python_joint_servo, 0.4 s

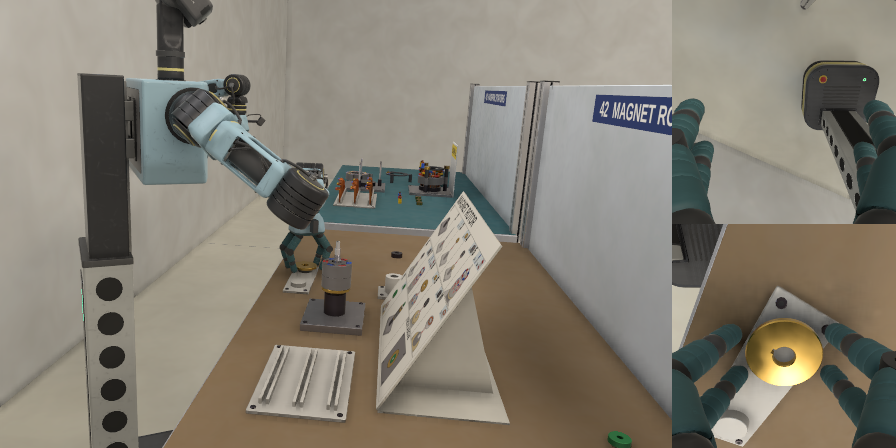R joints 43 51 -68 126 58 -92 67, 345 -160 875, 0 0 -100, 100 2 0, 60, tips 19 -38 131, 19 38 131, -19 38 131, -19 -38 131. L joints 93 99 -79 136 -80 100 -52, 310 351 1076, 0 0 -100, 0 -100 0, 112, tips 19 66 131, 19 -66 131, -19 -66 131, -19 66 131. Torso joints 744. Base. Camera -195 -1451 1314, 42 88 -23, 91 -42 5
right.servo_j([0.751, 0.897, -1.193, 2.193, 1.010, -1.611, 1.169])
right.gripper.move(0.060)
right.move_thumb(0.019, -0.038, 0.131)
right.move_index(0.019, 0.038, 0.131)
right.move_middle(-0.019, 0.038, 0.131)
right.move_ring(-0.019, -0.038, 0.131)
left.servo_j([1.628, 1.724, -1.372, 2.371, -1.394, 1.754, -0.908])
left.gripper.move(0.112)
left.move_thumb(0.019, 0.066, 0.131)
left.move_index(0.019, -0.066, 0.131)
left.move_middle(-0.019, -0.066, 0.131)
left.move_ring(-0.019, 0.066, 0.131)
torso.move(0.744)
base.move(0.000, 0.000, 0.000)

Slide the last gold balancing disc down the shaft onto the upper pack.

right.servo_j([0.751, 0.898, -1.193, 2.194, 1.009, -1.609, 1.168])
right.gripper.move(0.031)
right.move_thumb(0.019, -0.027, 0.131)
right.move_index(0.019, 0.027, 0.131)
right.move_middle(-0.019, 0.027, 0.131)
right.move_ring(-0.019, -0.027, 0.131)
